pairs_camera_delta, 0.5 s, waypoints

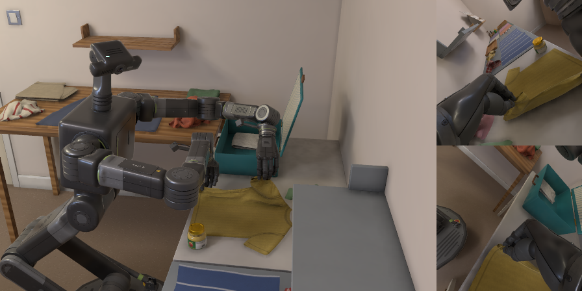R -57 149 1722, -2 96 27, 14 -26 95, 0, tips 15 41 125, 21 52 126, 4 48 126, -13 47 122, -28 49 109. L 153 108 1672, -2 96 30, 8 -29 95, 0, tips 14 -42 124, 22 -51 126, 3 -50 126, -12 -47 122, -28 -48 109. Base. Camera 951, 0 -90 -44

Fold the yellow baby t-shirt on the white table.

R: position x=+3 y=-1 z=+24 rotation rx=-6.7 ry=-0.4 rz=+0.8 thumb thumb_x=+6 thumb_y=+41 thumb_z=-24 index index_x=-2 index_y=-25 index_z=-12 middle middle_x=+2 middle_y=-12 middle_z=-7 ring ring_x=+0 ring_y=+0 ring_z=+0 little little_x=+0 little_y=+0 little_z=+0 | L: position x=+11 y=-3 z=+62 rotation rx=-4.0 ry=-9.7 rz=-1.8 grip=+1 thumb thumb_x=+7 thumb_y=-39 thumb_z=-24 index index_x=-4 index_y=+25 index_z=-13 middle middle_x=+2 middle_y=+13 middle_z=-8 ring ring_x=+0 ring_y=+0 ring_z=+0 little little_x=+0 little_y=-1 little_z=+0 | base forward=+0 left=+0 turn_left=+0.1
